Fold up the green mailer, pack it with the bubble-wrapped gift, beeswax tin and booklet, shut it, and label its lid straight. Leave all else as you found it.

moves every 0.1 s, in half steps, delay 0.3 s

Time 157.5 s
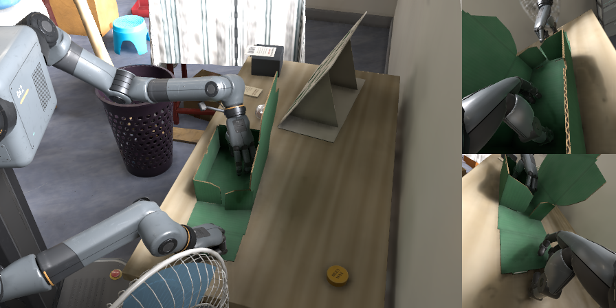C540 R484732428508599506578490562021t517520607i526572609m506544575r487541567e380691376 L501728509501600500469500595069t517496624i528410625m506411625r484410621e413692558

R504478507517500480500
R505466511514500483500t502502499e474508505
R508458517511500489500t503503499
R511454531506492494500t503504498 Lm500491501
R512454547503478500500t504505498
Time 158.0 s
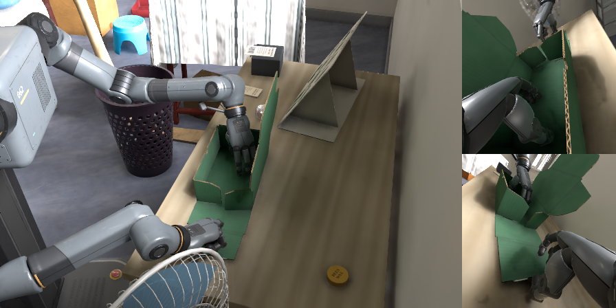C540 R484728431522596516575473560023t515518609i526572609m506544575r487541567e374692377 L501728508501600500469500595070t517497624i528410625m506411624r484410621e413692558

R515462561500468503500t505506498
R516478571497464506500t506507498 Li500501500m500490501
R513496560499474504500
Rt505505501 Lt501497500
hold
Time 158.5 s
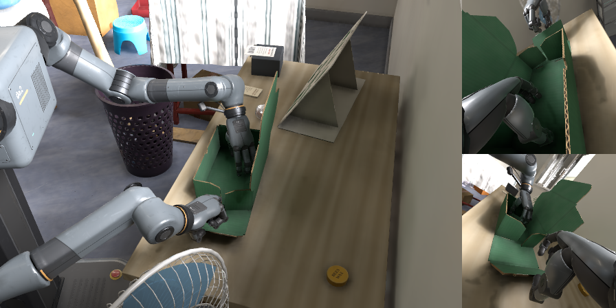C540 R485714439521595522562469572023t515519606i526572609m506544575r487541567e380689375 L501728508502600500469500595070t516497623i528410625m506411624r484410621e413692558

Rt502497503 Lm500492502
Rt502494504 L501530501t501499501
R503516500t501492505 L501530499
Rt498492504i500501502m500500501 Lt502499501
Rt498488511i500508510m500501512r500499505 L501530501
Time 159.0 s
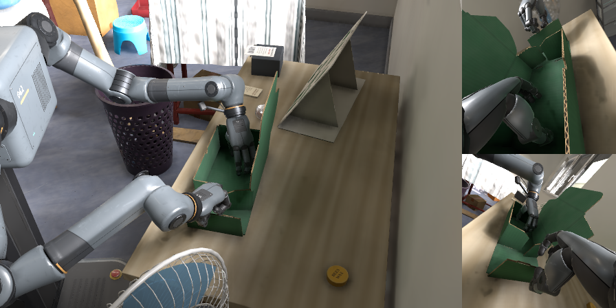C540 R486713445519595523556470577013t519529603i526572609m506544575r487541567e388687375 L501728509501600500469500595070t516496623i528410625m506409624r484410621e413692558

Rt498480518i501520516m500511532r500501524
R503520503500500503500t499468519i502527513m500540546r499527549
R504530504t499464513i502521505m500560537r496554549
R507546510t501469507m500552518r495564529 L503530500
Rt506488499i501505499r497537508
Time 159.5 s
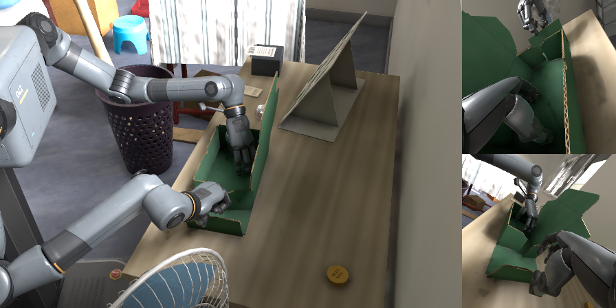C540 R486710444520595523556470577027t517524612i527587623m506547597r487539581e387687375 L501728509502600500469501595070t516496624i527411625m506410625r484410621e413692557

Rt507499500m500510499r498517498 Lt502497500m500490501
Rt507502501r499508498
R503504503t508503502r499507499 Lt501499500m500496500
R503506503501500501500t505504502i499491501m500495500r500496500 L500530503t500495500i500503500m500502500
R503506503501498501500t504504502m500495500r500495500 Lm500503500
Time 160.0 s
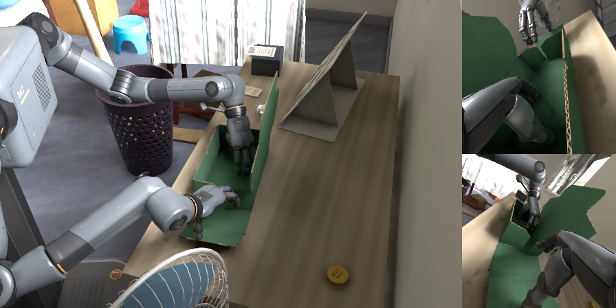C540 R486714445518596522556471577096t513483620i529604624m506606625r483601622e388687375 L501728508501600500469501595071t517497624i527411625m506409625r484410621e413692558

R501504501501498501500t503504502m500495500 Lt500495500i500502500m500502500
R501502501501498501500i499495500m500495500r500496500 Lt500495501
R503502503501498501500i500495500m500495500r500495500 Lt500496501i500500501m500501501
R503504503501496501500i500495500m500495500
R503504503t502502501i499495500m500495500r500495500 Lt500497500
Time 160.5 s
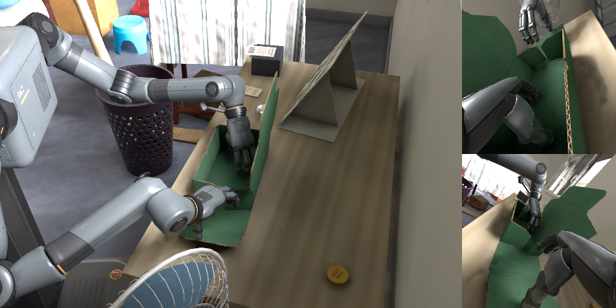C540 R486715445517596523555472579096t515484621i528596625m506601625r483600621e388687375 L501728508501600500469500595071t517498623i527411624m506410624r484410621e413692557

R503504503500498503500i499495500m500495500r500495500 Lt500495500i500501500
R503504500500496503500i499495500m500495500r500495500 Lt500491500i500503500m500502500
R503504500i500495500m500495500r500495500
R504502501500498500500i500495500m500495500r500495500 Lt500493500i500502500
R504502501500496500500i500495500m500495500r500495500 Lt500494500i500501500m500501500
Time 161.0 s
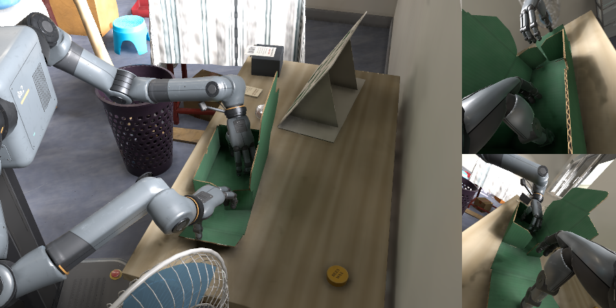C540 R485715445515596523552472581089t515485621i527588625m506593625r483592621e388686375 L501728508501600499469501595071t517498623i527412625m506410624r484410621e413692557

R503502500499496501500i500495500m500495500r500495500 Lt500496501
R503504500499496501500i500495500m500495500r500495500
R503504500500496503500i500495500m500495500r500495500 Lt500497501i500501500
R504504499500496503500i500495500m500495500r500495500 Li500499500
R504502499i500495500m500495500r500495500 Li500500501
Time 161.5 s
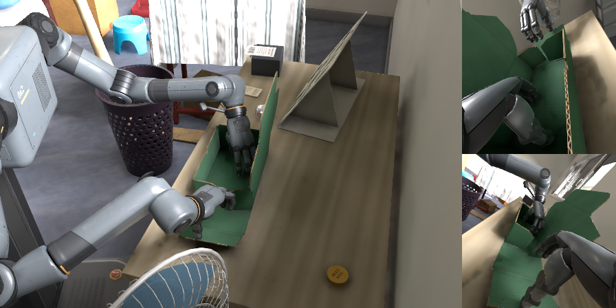C540 R485714445514596523549473583080t516486622i527581625m506586625r484585621e389686374 L501728508501600500469501595071t516498623i527411625m506410624r484410621e413692557

R503502500500496500500i500495500m500495500r500495500 L500528506500500503500t500496500
Ri500495500m500495500r500495500
R504504499499496501500i500495500m500495500r500495500 Lt500495501i500501500
R504504499499496501500i500495500m500495500r500495500 Lt500494501i500502500
R503504500500496503500i500495500m500495500r500495500 Lt500495501
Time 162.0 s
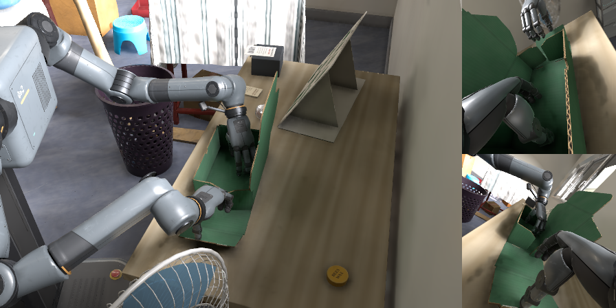C540 R484714444513596524546473584073t517487622i526574625m506579625r485578621e390685374 L501728508500600500469501595070t517498624i527411625m506410624r484410621e413692557

R503502500500496503500i500495500m500495500r500495500 Lt500494500
R504502501499496501500i500495500m500495500r500495500 Lt501492500i500503500m500501501
R504502501499496501500i500495500m500495500r500495500 Lt501491500
R503504500499496501500i500495500m500495500r500495500 Lt500492500
R504504499500496500500i500495500m500495500r500495500 Lt500494500i500502500
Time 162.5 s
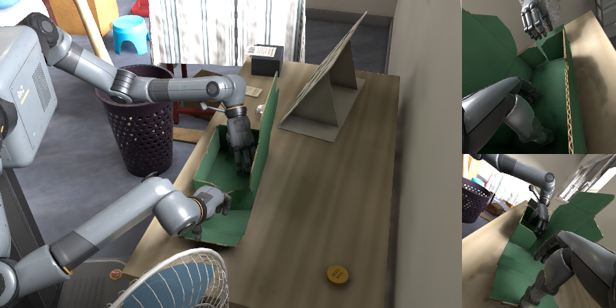C540 R484714444511597524543474586065t517487622i525565625m506571625r485570621e391684374 L501728508500600500469500595070t517498624i527411625m506411624r484410621e413692557

R503504500501496501500i500495500m500495500r500495500 Lt500495500i500501500
R503502500500496503500i499495500m500495500r500495500 Lt500496500m500500501
R504502501499496501500i499495500m500495500r500495500
R506504500499496501500i499494500m500495500r500495500 Lt500497501
R504504499499496501500m500495500r500495500 Li500499500
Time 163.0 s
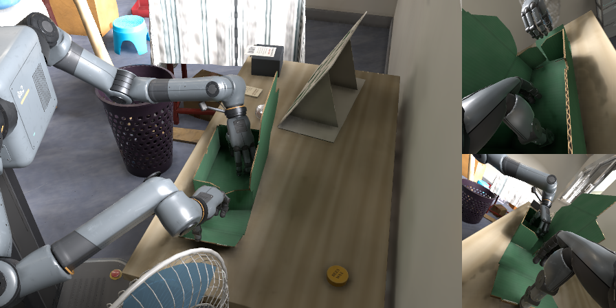C540 R483714444510597524540474588058t517487622i525559625m506564625r486563621e392684374 L501728508500600499469501595070t517498623i527411625m506411624r484410621e413692557

R503504500499496501500m500495500r500495500
R503502500501496501500m500495500r500494500
R503502500501496501500t500507502i500499499m500499499
R503502500499496501500t500515504i500495498m500499499
R504504501499496501500t500507502i500500499m500497500 Lt500498500
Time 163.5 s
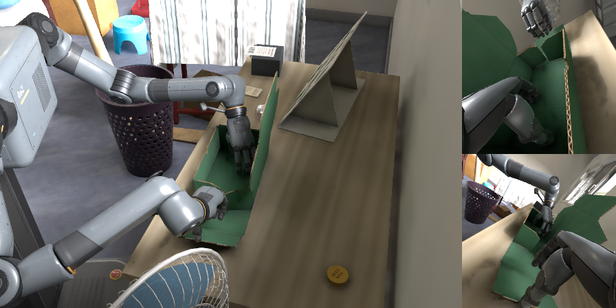C540 R483714444508597523536475590050t517487622i524552625m506556625r487555621e393683374 L501728508501600500469500595070t517498624i527411625m506411624r484410621e413692557

R504504501499496501500t500506500i500501500
R503504500499496501500t500501499i500503501
Rt500502499
R507502507493500504500t500503500
R511498517479500507500t500504500
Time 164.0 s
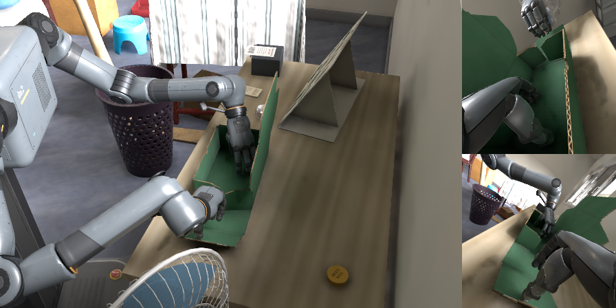C540 R482714443506597523533476591037t517497624i524550624m506552625r487551621e394683374 L501728508501600500469501595070t517498623i527411625m506411624r484410621e413692557

R512496524469500508500 Lm500499500
R511496526466500508500t500504500
R509496527466500508500t500505500
R511496528466500508500t500508500 Lm500499501
R512496527467500509500t500510500
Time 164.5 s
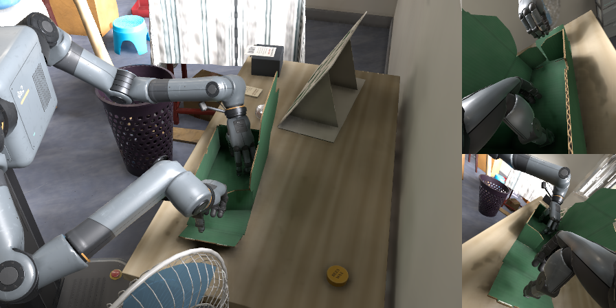C540 R483713446501600506533494594032t517502624i524552624m506551625r487551621e401680375 L501728508501600500469501595071t517498623i527411625m506411624r484410621e413692557

R511494526467500509500t500514500
R511482523476500507500t500515500
R510464519493500501500t500514500
R507466510t500512500
Rt500510500
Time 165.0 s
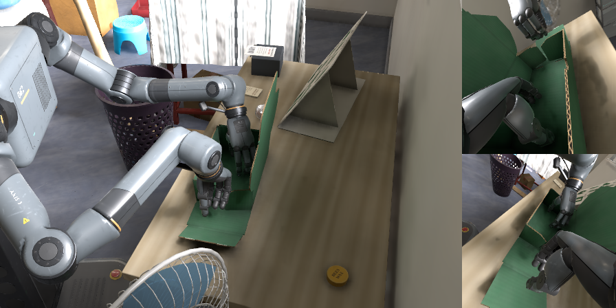C540 R484711452494597475532526591019t517516624i524552624m506551625r487551621e416674382 L501728508500600500469500595071t517498623i527411625m506411624r484410621e413692557

R506500500t500509500
Rt500508499
Rt500508499
Rt500507500
hold
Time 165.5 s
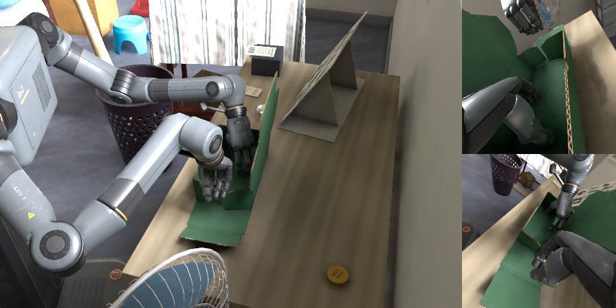C540 R485705454494596474532526591003t517531624i524552624m506551625r487551621e420672384 L501728508500600500469500595071t517498623i527411625m506411624r484410621e413692557

R506504503t500505500
Rt501510497i499494498m500497499
Rt502518492i499489495m500495497
R506504500t501510496i499493498m500497499
Rt501503499i500497499m500500499
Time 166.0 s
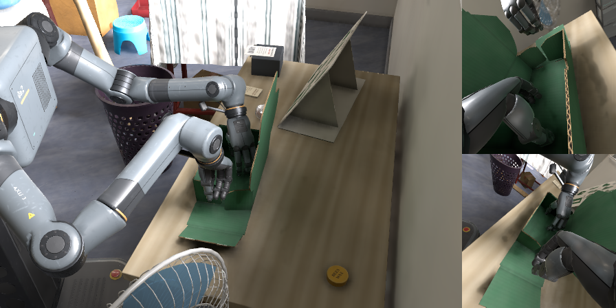C540 R485705454494596474532526591000t517540624i524553625m506551625r487551621e420672384 L501728508500600500469500595071t517498623i527411625m506411624r484410621e413692557

R504504499503500500500t501501499i500498499m500501500
R500504486510502499500t500494501i501506501m500508501r499508501
R495506472518504496500t500480501i502523503m500521502r498520501
R492508466521502496500t500474501i503530501m500525501r498523500
R491506464521502496500t500476500i502521500r498523499
R492506466521504496500i501512498m500512499
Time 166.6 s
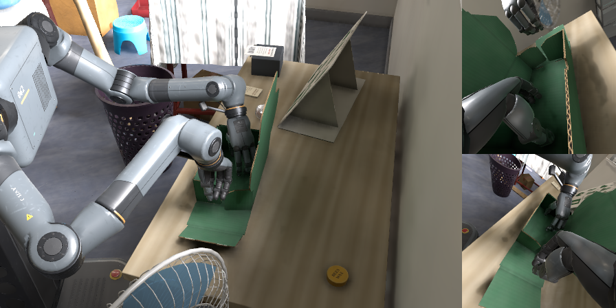C540 R485705453495597478533523592000t517540623i524553625m506552624r487553621e418673383 L501728508500600500469500595071t517498623i527411625m506411624r484410621e413692557

R493508467521502496500i500504498m500508499
R492508466521502496500
R492508466523502495500
R492508466521504496500
R492508466521504496500
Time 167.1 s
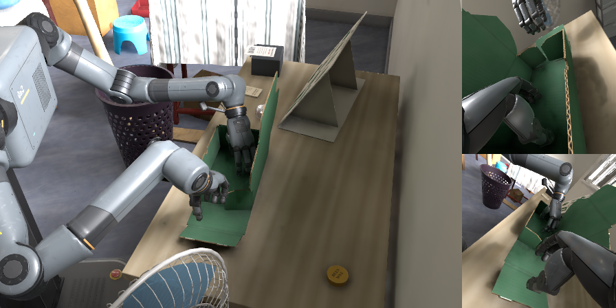C540 R481706444499600498536502593051t517513624i527581625m506579625r484581621e403675373 L501728508500600500469501595071t517498623i527411625m506411624r484410621e413692557

R492508466521502496500
R493508467521502496500
R493508467521502496500
R493512470520502497500
R499524487511502497500
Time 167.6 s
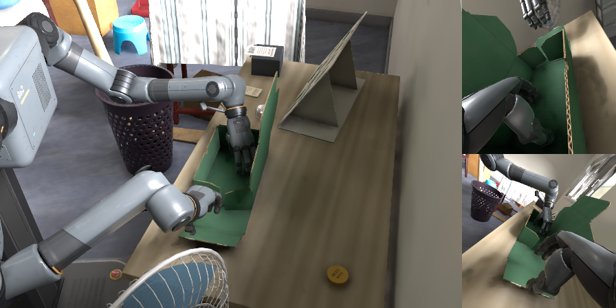C540 R478707436505598518538482591053t516512624i527582624m506582624r484582621e388679369 L501728508500600500469500595071t517498623i527411625m506411624r484410621e413692557

R507538507
R510544516
R508544517
R507544516
R508542514
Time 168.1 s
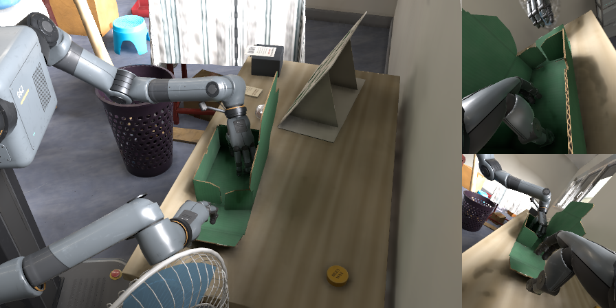C540 R476712430509594533539466586053t516512624i527582624m506582624r484582621e381683370 L501728508500600500469501595071t517498623i527411625m506411624r484410621e413692557

R507526510
hold
hold
hold
hold
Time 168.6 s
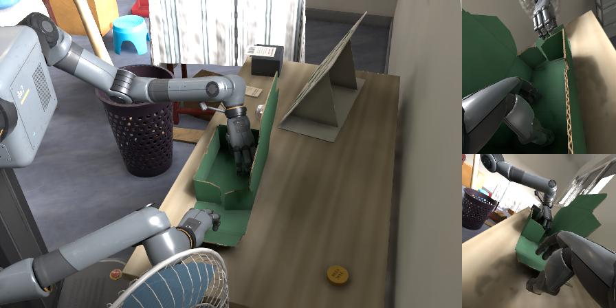C540 R477722434509594533539466586053t516512624i527582624m506582624r484582621e381687373 L501728508500600500469501595071t517498623i527411625m506411624r484410621e413692557

R507502502t500507500i500495500m500495500r500495500
R507500504501498501500
R508498506i500495500m500495500r500495500
R507498504t500505500i500495500m500495500r500495500
R506498506t500504500i500495500m500495500r500495500
R506498506500498500500t500504500i500496500m500495500r500495500
R508498506t500504500i500496500m500495500r500495500
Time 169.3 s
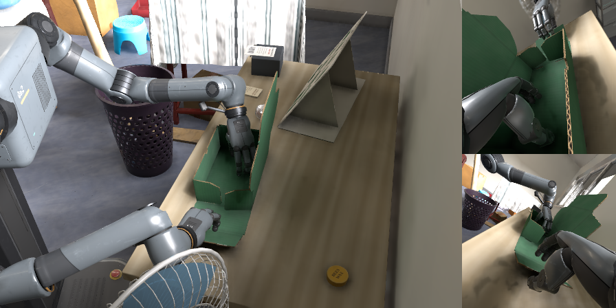C540 R477721435508594533538466586043t516518624i526577624m506577625r485577621e382687373 L501728508500600500469501595071t517498623i527411625m506411624r484410621e413692557

R508500506t500505500i500496500m500495500r500495500
R508500506t500505500i500496500m500495500r500495500
R506498506500498500500t500505499i500496500m500495500r500495500
R506498506t500505499i500496500m500495500r500495500
R508498506t500505500i500496500m500495500r500495500
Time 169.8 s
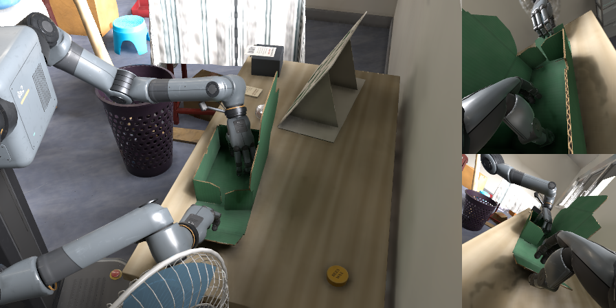C540 R478720436508594533537466586030t517523624i526571624m506570625r485570621e383687373 L501728508500600500469501595071t517498623i527411625m506411624r484410621e413692557

R508500506499498501500i500496500m500495500r500495500
R507500504t500503500i500496500m500495500r500495500
R507498504t500505500i500496500m500495500r500495500
R506498506500498500500t500500499i500496500m500495500r500495500
R507498507t500499500i500496500m500495500r500495500
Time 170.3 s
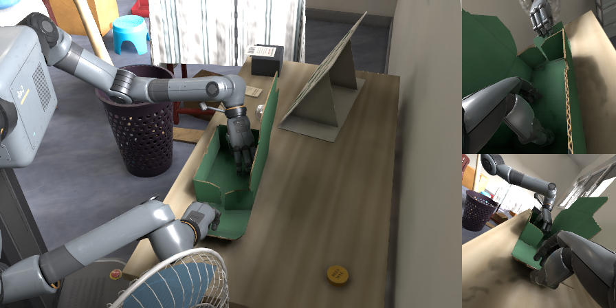C540 R478719437508594533536466587018t517529624i525565624m506563625r486563621e385686374 L501728508500600500469501595071t517498623i527411625m506411624r484410621e413692557

R508498506i500495500m500495500r500495500
R507500504i500495500m500495500r500495500
R507500504500498500500i500495500
Ri500495500
R507502504499500501500t500503500i500499500r500497500
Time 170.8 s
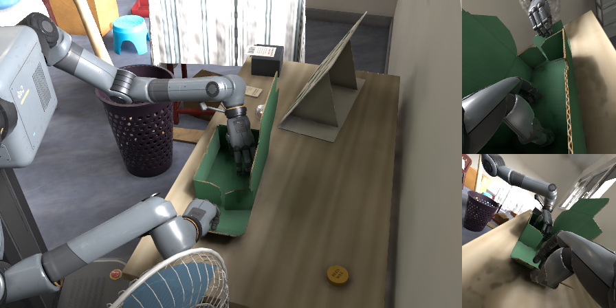C540 R479717438508594533535466587010t517530624i525559625m506555625r487555621e386686374 L501728508500600500469501595071t517498623i527411625m506411624r484410621e413692557

R508498514487500504500t501513497i500496498m500497498r500496500
R511494526474500508500t502519494i500493496m500496497r500497499
R512494530469500508500r500496498
R512494530469500508500t502518494i500495498m500495498r501494497
R511494528469502508500t502519493i500496498m500494497
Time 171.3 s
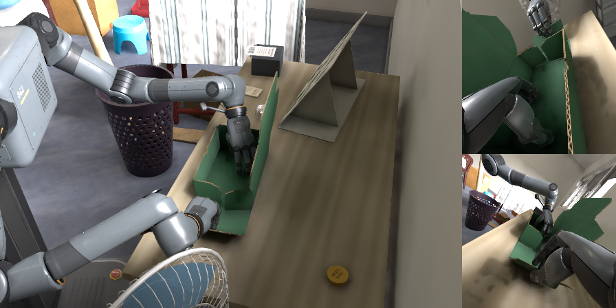C540 R479717440507595530534470589005t517531624i524553624m506551625r487551622e388685374 L501728508501600500469501595071t517498623i527411625m506411624r484410621e413692557

R512492530469502508500t503521492i500494498m500493497
R512492530467502509500t504524490i499493497m500493496r501493497
R512494530469502508500t504525490
R512492530472502508500
R512486530474500508500r501492496
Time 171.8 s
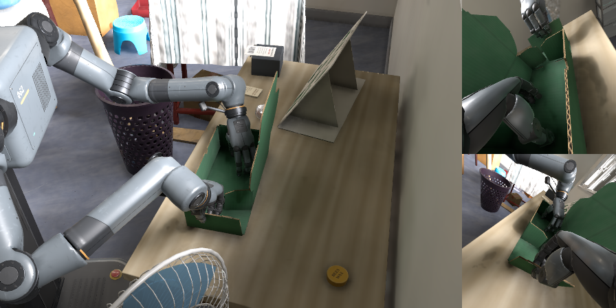C540 R481714446500600500535500594000t516534623i524548622m506551624r487552622e402679375 L501728508501600500469501595071t517498623i527411625m506411624r484410621e413692557

R512472524483500505500m500493496
R510464519
R507476510500502500500i499493496
R507492504
hold
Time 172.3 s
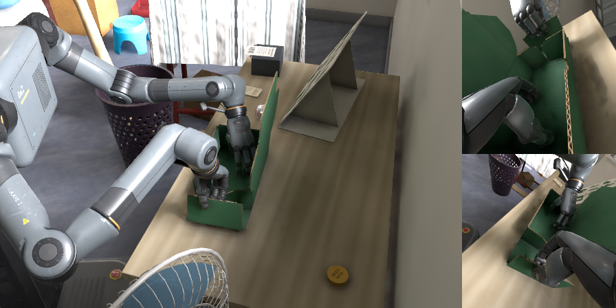C540 R483709453493597475534526590000t516535623i524548622m506551624r487552622e417674383 L501728508500600500469501595071t517498623i527411625m506411624r484410621e413692557

hold
R512484527493502501500
R518468550489502503500
R522460563486502503500
R519468563486502503500t504524490
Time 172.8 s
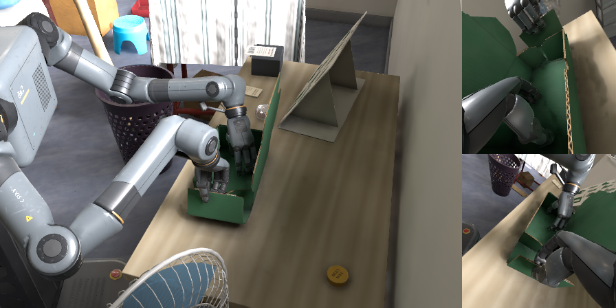C540 R483706454493597475534526590000t516535623i524548622m506551624r487552622e418674383 L501728508500600500469501595071t517498623i527411625m506411624r484410621e413692557

R520480561491502503500
R520490558496502501500
R519498557
R518502553
R514506534
